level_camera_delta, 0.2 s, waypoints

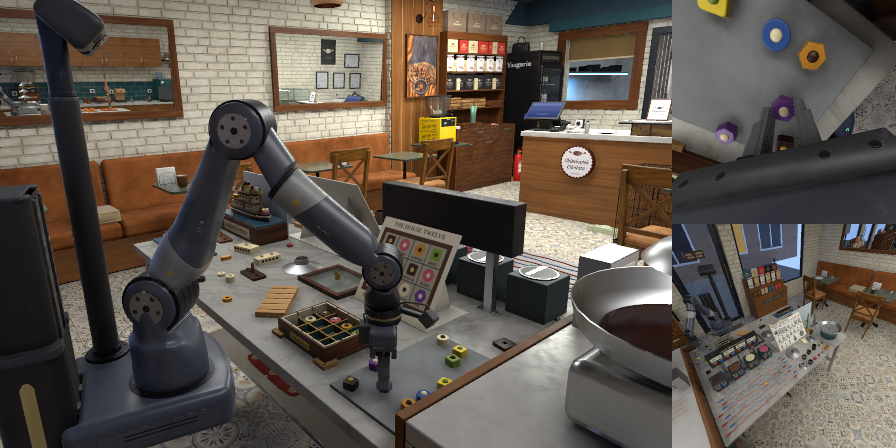R 75 515 786, 1 100 0, -12 0 -99, 25. Base. Camera 561, -1 26 97, 100 3 0

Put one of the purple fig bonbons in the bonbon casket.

R492470516500498500499 B500500500
